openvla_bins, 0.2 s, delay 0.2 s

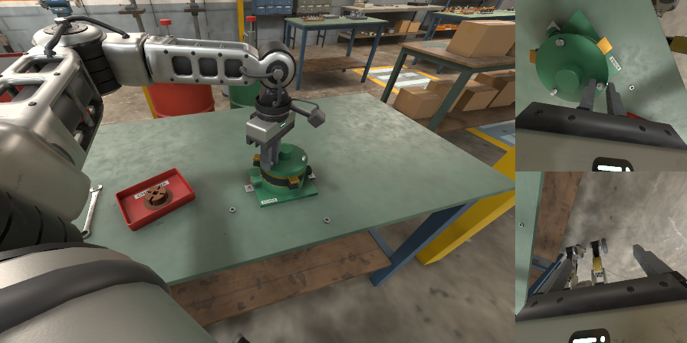R 347 118 174, 0 73 68, 83 38 -41, 110. L 29 -23 483, 0 73 69, -60 55 -58, 20. Base. Head 34 43. Camera 1272, 0 -73 -68

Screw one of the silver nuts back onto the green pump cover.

128 128 128 128 128 128 255 128 128 128 127 64 67 47 128 128 128 128 128
